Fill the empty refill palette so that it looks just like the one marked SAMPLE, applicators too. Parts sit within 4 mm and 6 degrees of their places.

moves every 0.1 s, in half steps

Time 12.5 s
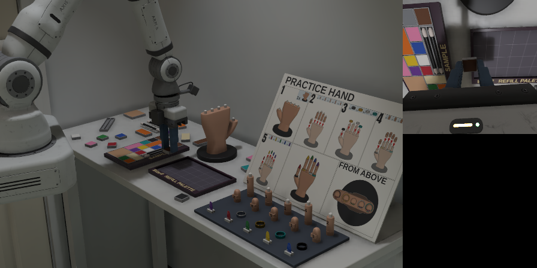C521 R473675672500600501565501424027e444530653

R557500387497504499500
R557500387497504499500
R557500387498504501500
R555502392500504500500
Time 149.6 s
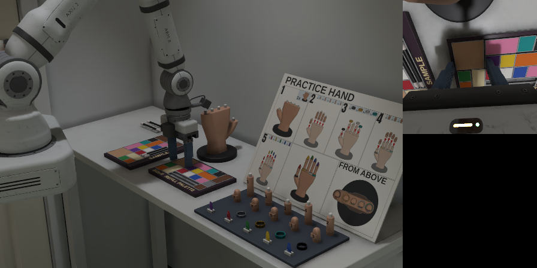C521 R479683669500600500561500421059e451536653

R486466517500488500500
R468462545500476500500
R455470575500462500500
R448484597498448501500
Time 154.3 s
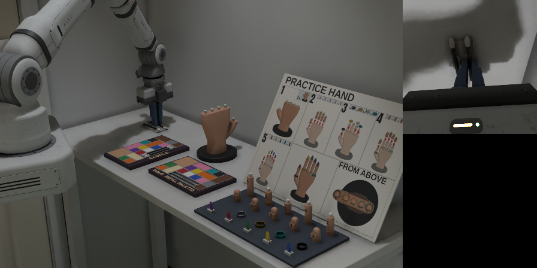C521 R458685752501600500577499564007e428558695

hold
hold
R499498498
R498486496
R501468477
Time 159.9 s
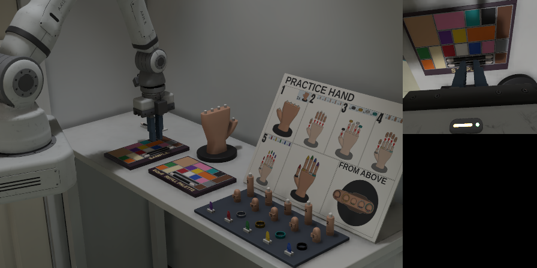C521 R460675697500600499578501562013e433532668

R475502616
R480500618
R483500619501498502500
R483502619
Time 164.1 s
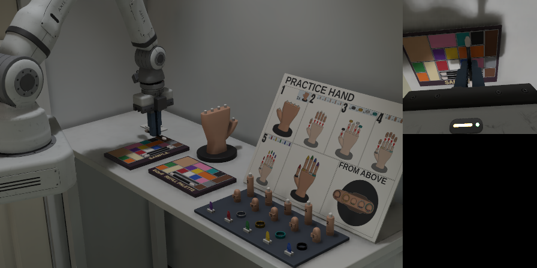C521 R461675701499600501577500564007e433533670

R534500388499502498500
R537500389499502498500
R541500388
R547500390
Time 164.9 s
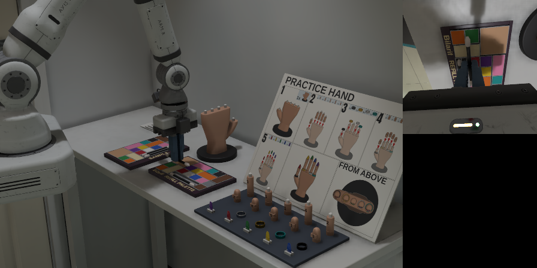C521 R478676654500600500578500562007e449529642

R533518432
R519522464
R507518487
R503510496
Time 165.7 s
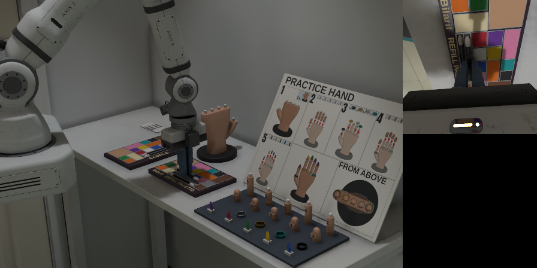C521 R483680644500600500578500562007e455533637

R498504501500502500500
R498508501
R498510501
R500510500
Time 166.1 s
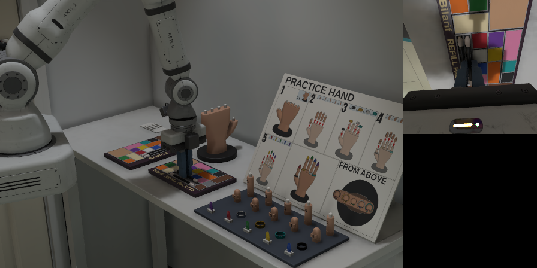C521 R482682645500600500579500561007e456534637

hold
hold
hold
R500500500500500500506
hold
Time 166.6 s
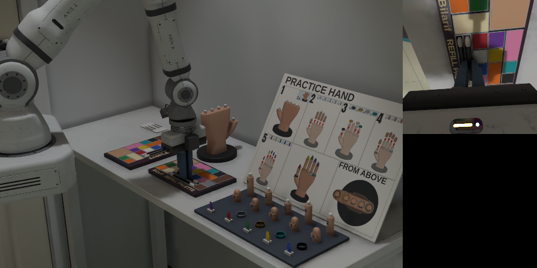C521 R482682645500600500579500561007e456535637

hold
hold
R499492498
R497478499
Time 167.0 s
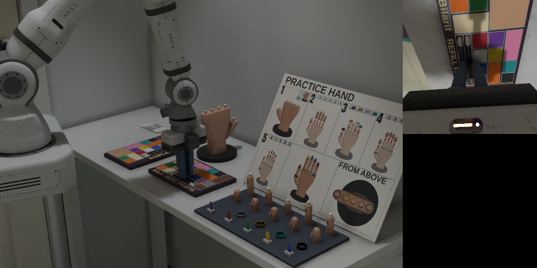C521 R482681644500600500579500561013e456534637

R492450498
R484420495
R476402493
R472398490
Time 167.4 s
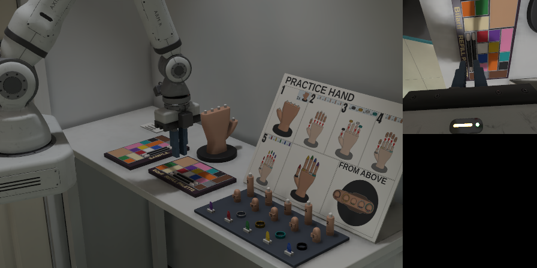C521 R479667644500600500579500561013e444523633

R477414492501500502500
R484440495
R492468498
R497488499
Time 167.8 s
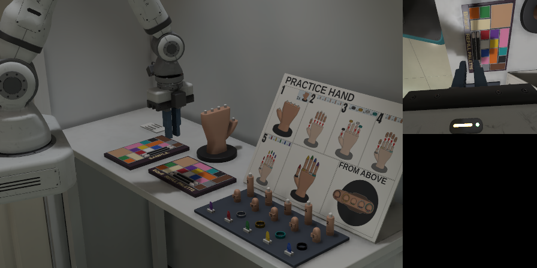C521 R475653642500600500579500561013e430514629

hold
hold
R500500500500500500540
R500500500500500500540
R500500500500500500540
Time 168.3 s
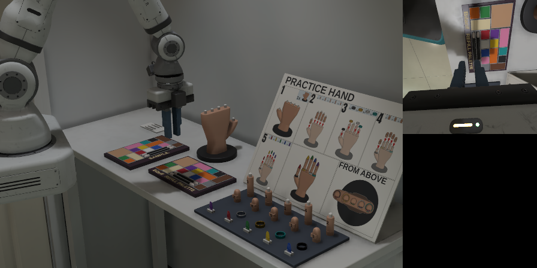C521 R475653642499600500579500561020e430514629

R500500500500500500540
R500500500500500500540
R500500500500500500540
R500498500500500500540
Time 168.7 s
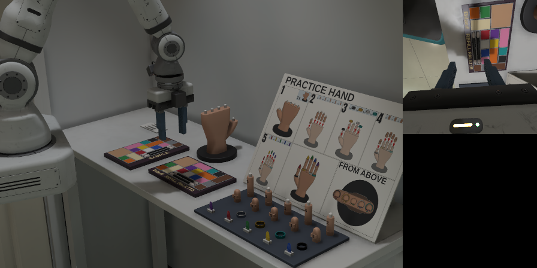C521 R476653642499600500579500561056e430514629

R500498500500500500540
R500500500500500500540
R500500500500500500540
hold
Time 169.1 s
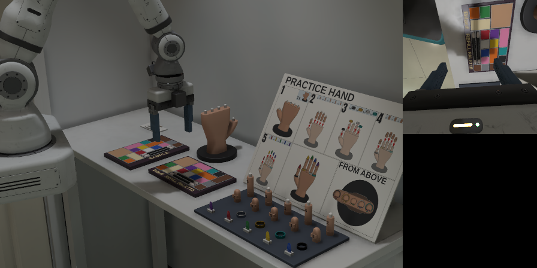C521 R476653642499600500579500561092e430514629

hold
hold
hold
hold
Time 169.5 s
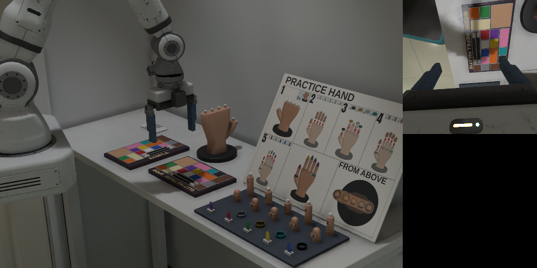C521 R476653642499600500579500561110e430514629

hold
hold
hold
hold
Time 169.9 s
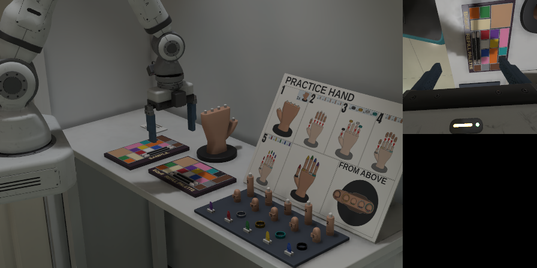C521 R476653642499600500579500561110e430514629

hold
hold
hold
hold
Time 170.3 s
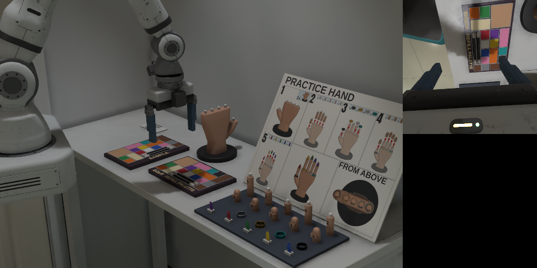C521 R476653642499600500579500561110e430514629

done
